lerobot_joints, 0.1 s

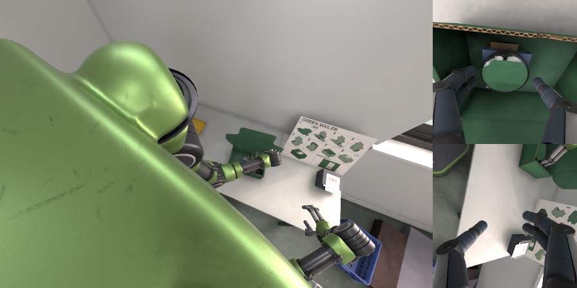R joints 7 -10 118 -4 -110 -64, 428 -200 196, 33 48 -82, 47 67 58, 60, tips 0 -39 145, 12 38 147, -12 38 146. L joints -18 6 77 -31 -110 -39, 465 173 61, 13 9 -99, -56 83 0, 96, tips 0 57 146, 12 -56 147, -12 -56 147. Torso joints 787. Base. Head 52 62. Camera 73 50 973, 29 37 -88, 79 -61 0
{"right_j1.pos": 7.2, "right_j2.pos": -10.2, "right_j3.pos": 117.8, "right_j4.pos": -4.2, "right_j5.pos": -109.8, "right_j6.pos": -63.8, "right_grip.pos": 48, "right_thumb_x.pos": 0.0, "right_thumb_y.pos": -39.4, "right_thumb_z.pos": 145.3, "right_index_x.pos": 11.5, "right_index_y.pos": 38.1, "right_index_z.pos": 146.5, "right_middle_x.pos": -11.5, "right_middle_y.pos": 38.0, "right_middle_z.pos": 146.5, "left_j1.pos": -17.5, "left_j2.pos": 6.2, "left_j3.pos": 77.1, "left_j4.pos": -31.3, "left_j5.pos": -109.8, "left_j6.pos": -38.5, "left_grip.pos": 76, "left_thumb_x.pos": 0.0, "left_thumb_y.pos": 57.3, "left_thumb_z.pos": 145.5, "left_index_x.pos": 11.5, "left_index_y.pos": -56.0, "left_index_z.pos": 146.7, "left_middle_x.pos": -11.5, "left_middle_y.pos": -56.3, "left_middle_z.pos": 146.9, "t1.pos": 786.8, "forward.pos": 0.0, "left.pos": 0.0, "turn_left.pos": 0.0, "pan.pos": 52.2, "tilt.pos": 62.1}

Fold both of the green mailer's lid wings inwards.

{"right_j1.pos": 7.2, "right_j2.pos": -10.2, "right_j3.pos": 117.8, "right_j4.pos": -4.2, "right_j5.pos": -109.8, "right_j6.pos": -63.7, "right_grip.pos": 48, "right_thumb_x.pos": 0.0, "right_thumb_y.pos": -39.8, "right_thumb_z.pos": 145.4, "right_index_x.pos": 11.5, "right_index_y.pos": 37.8, "right_index_z.pos": 146.5, "right_middle_x.pos": -11.5, "right_middle_y.pos": 38.1, "right_middle_z.pos": 146.2, "left_j1.pos": -17.6, "left_j2.pos": 5.9, "left_j3.pos": 78.6, "left_j4.pos": -31.5, "left_j5.pos": -110.9, "left_j6.pos": -39.1, "left_grip.pos": 77, "left_thumb_x.pos": 0.0, "left_thumb_y.pos": 58.1, "left_thumb_z.pos": 145.5, "left_index_x.pos": 11.5, "left_index_y.pos": -56.5, "left_index_z.pos": 146.6, "left_middle_x.pos": -11.5, "left_middle_y.pos": -56.9, "left_middle_z.pos": 146.8, "t1.pos": 786.8, "forward.pos": 0.0, "left.pos": 0.0, "turn_left.pos": 0.0, "pan.pos": 52.2, "tilt.pos": 62.1}
